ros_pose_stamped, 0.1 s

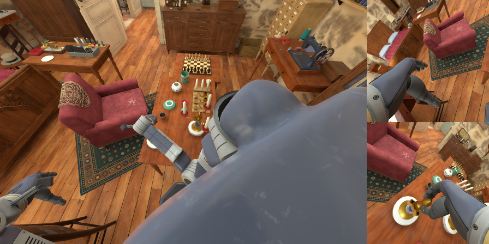R 499 -175 208, 0 1 -100, 80 -60 -1, 20, tips 15 30 124, 24 64 125, 6 65 125, -10 41 57, -21 41 52. L 421 240 386, 0 0 -100, -100 0 0, 96, tips 15 12 123, 21 -106 124, 4 -106 125, -13 -107 122, -28 -104 102. Base. Head -45 57. Camera 83 -50 872, 38 -38 -84, -71 -71 0
right_pose: {position: {x: 0.4990, y: -0.1747, z: 0.2079}, orientation: {x: -0.894, y: -0.448, z: -0.002, w: 0.004}}
right_gripper: {position: 0.0197}
right_thumb: {thumb_x: 0.0154, thumb_y: 0.0296, thumb_z: 0.1242}
right_index: {index_x: 0.0239, index_y: 0.0641, index_z: 0.1251}
right_middle: {middle_x: 0.0058, middle_y: 0.0646, middle_z: 0.1254}
right_ring: {ring_x: -0.0096, ring_y: 0.0411, ring_z: 0.0574}
right_little: {little_x: -0.0215, little_y: 0.0406, little_z: 0.0518}
left_pose: {position: {x: 0.4207, y: 0.2396, z: 0.3859}, orientation: {x: 0.707, y: -0.707, z: 0.000, w: 0.001}}
left_gripper: {position: 0.0960}
left_thumb: {thumb_x: 0.0151, thumb_y: 0.0120, thumb_z: 0.1231}
left_index: {index_x: 0.0211, index_y: -0.1057, index_z: 0.1242}
left_middle: {middle_x: 0.0040, middle_y: -0.1062, middle_z: 0.1253}
left_ring: {ring_x: -0.0125, ring_y: -0.1069, ring_z: 0.1215}
left_little: {little_x: -0.0281, little_y: -0.1044, little_z: 0.1022}
base: {forward: 0.0000, left: 0.0000, turn_left: 0.000}
head: {pan: -0.785, tilt: 1.001}

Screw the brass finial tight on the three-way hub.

right_pose: {position: {x: 0.4988, y: -0.1721, z: 0.2085}, orientation: {x: -0.974, y: -0.227, z: 0.001, w: 0.002}}
right_gripper: {position: 0.0050}
right_thumb: {thumb_x: 0.0178, thumb_y: 0.0410, thumb_z: 0.1211}
right_index: {index_x: 0.0227, index_y: 0.0572, index_z: 0.1232}
right_middle: {middle_x: 0.0055, middle_y: 0.0567, middle_z: 0.1223}
right_ring: {ring_x: -0.0106, ring_y: 0.0419, ring_z: 0.0566}
right_little: {little_x: -0.0211, little_y: 0.0406, little_z: 0.0518}
left_pose: {position: {x: 0.4203, y: 0.2400, z: 0.3855}, orientation: {x: 0.707, y: -0.707, z: 0.000, w: 0.001}}
base: {forward: -0.0001, left: 0.0000, turn_left: 0.000}
